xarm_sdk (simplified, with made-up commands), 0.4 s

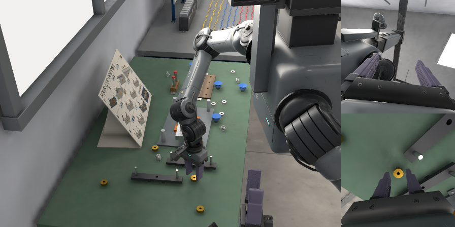R 249 -284 37, 0 0 -100, 70 -71 0, 40. L 176 293 515, -10 -30 95, 20 93 32, 94. Base. Camera 378 992 1191, -3 -83 -56, -100 7 -4
right.set_servo_cartesian([249.0, -283.7, 37.4, 179.9, -0.1, 44.5])
right.set_gripper_position(360)
left.set_servo_cartesian([175.5, 293.4, 515.4, 18.6, -1.8, -12.5])
left.set_gripper_position(850)
base.move(0.0, 0.0, 0.0)

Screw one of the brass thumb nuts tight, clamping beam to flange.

right.set_servo_cartesian([248.1, -284.4, 25.3, 179.9, -0.1, 44.5])
left.set_servo_cartesian([175.5, 293.4, 515.5, 18.6, -1.8, -12.5])
base.move(0.0, -0.1, 0.0)
